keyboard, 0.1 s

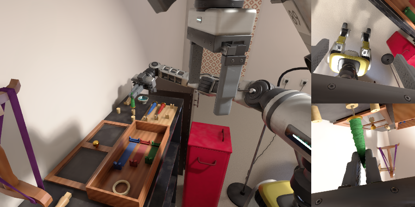R -107 364 773, -50 35 -79, 85 1 -53, 9. L 84 123 283, 0 100 0, -14 0 99, 110. Base. Camera 469, 0 47 88, 100 0 0

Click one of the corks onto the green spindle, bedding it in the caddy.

R> x9
